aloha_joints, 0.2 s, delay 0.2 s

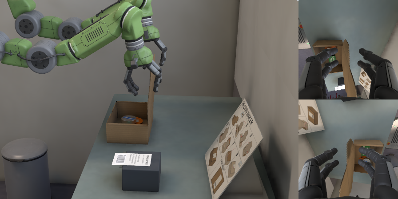R joints -2 18 51 53 63 -141 -119, 634 -146 1008, 21 13 -97, -98 3 -21, 53, tips 18 -34 146, 18 34 147, -18 34 147, -18 -34 146. L joints -1 17 54 50 62 -139 -121, 635 149 1008, 21 -15 -97, 98 3 21, 52, tips 19 34 146, 18 -34 147, -18 -34 146, -18 34 146. Torso joints 720. Base. Camera 775 -1610 1519, -8 93 -35, 100 9 0
[-0.025, 0.297, 0.940, 0.880, 1.084, -2.433, -2.107, 0.41, 0.019, 0.034, 0.146, 0.018, -0.034, 0.147, -0.018, -0.034, 0.146, -0.018, 0.034, 0.146, -0.036, 0.313, 0.896, 0.926, 1.093, -2.467, -2.072, 0.42, 0.018, -0.034, 0.146, 0.018, 0.034, 0.147, -0.018, 0.034, 0.147, -0.018, -0.034, 0.146, 0.720, 0.000, 0.000, 0.000]

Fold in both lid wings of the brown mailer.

[-0.034, 0.306, 0.853, 0.908, 1.013, -2.340, -2.173, 0.22, 0.019, 0.022, 0.146, 0.018, -0.021, 0.147, -0.018, -0.021, 0.146, -0.018, 0.023, 0.146, -0.040, 0.320, 0.808, 0.957, 1.021, -2.372, -2.143, 0.22, 0.018, -0.021, 0.146, 0.018, 0.021, 0.147, -0.018, 0.021, 0.147, -0.018, -0.022, 0.146, 0.720, 0.000, 0.000, 0.000]
